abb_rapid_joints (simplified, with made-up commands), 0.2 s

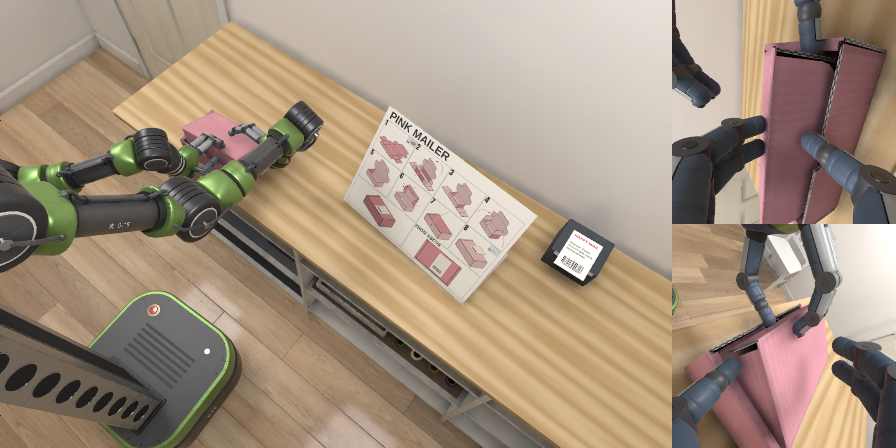R joints 4 31 56 21 -113 -83, 575 -100 120, -19 88 -44, 41 48 78, 80, tips 0 -47 146, 12 50 147, -12 50 147. L joints -41 4 97 -12 -87 41, 540 -38 106, 85 2 -53, -53 -1 -85, 30, tips 0 24 146, 12 -23 146, -12 -23 146. Torso joints 728. Base. Camera 104 -732 1117, 38 27 -88, 57 -82 0
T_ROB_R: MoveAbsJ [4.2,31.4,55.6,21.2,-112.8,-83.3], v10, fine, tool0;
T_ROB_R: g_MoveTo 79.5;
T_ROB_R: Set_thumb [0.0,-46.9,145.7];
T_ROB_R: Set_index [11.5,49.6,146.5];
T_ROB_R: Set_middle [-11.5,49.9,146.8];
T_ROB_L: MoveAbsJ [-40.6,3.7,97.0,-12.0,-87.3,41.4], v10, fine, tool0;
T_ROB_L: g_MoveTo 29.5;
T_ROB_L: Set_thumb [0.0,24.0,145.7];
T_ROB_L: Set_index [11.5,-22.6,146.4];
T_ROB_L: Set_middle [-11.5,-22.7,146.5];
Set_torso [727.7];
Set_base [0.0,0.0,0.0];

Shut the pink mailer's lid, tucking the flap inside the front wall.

T_ROB_R: MoveAbsJ [7.4,32.5,52.9,25.1,-113.4,-87.2], v80, fine, tool0;
T_ROB_R: g_MoveTo 114.3;
T_ROB_R: Set_thumb [0.0,-81.9,137.7];
T_ROB_R: Set_index [11.5,49.7,146.8];
T_ROB_R: Set_middle [-11.5,50.2,146.8];
T_ROB_L: MoveAbsJ [-37.3,7.8,95.9,-4.9,-97.5,37.5], v150, fine, tool0;
T_ROB_L: g_MoveTo 12.2;
T_ROB_L: Set_thumb [0.0,20.5,144.9];
T_ROB_L: Set_index [11.5,-17.4,145.0];
T_ROB_L: Set_middle [-11.5,-17.7,145.1];
Set_torso [726.8];
Set_base [-0.2,-0.1,0.0];
